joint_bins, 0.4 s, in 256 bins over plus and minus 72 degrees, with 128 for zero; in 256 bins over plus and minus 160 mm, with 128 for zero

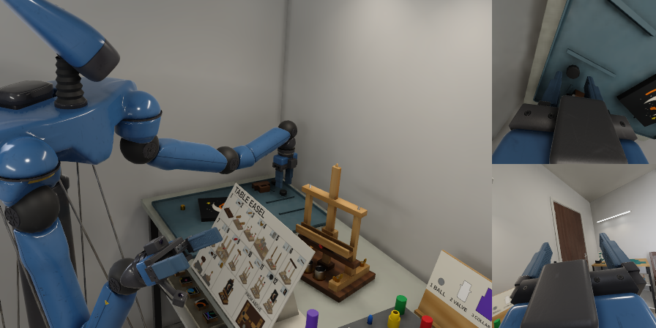R joints 8 10 144 -1 -28 0, 527 -278 433, 80 -11 59, -14 -99 0, 94. L joints 65 62 42 0 -104 -89, 352 809 61, 0 -1 -100, -40 -92 1, 45. Torso joints 498. Base. Camera 892 -984 943, -34 85 -40, 92 38 3

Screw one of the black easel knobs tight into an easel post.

128 128 128 128 128 128 255 128 128 127 128 129 128 123 128 128 128 128
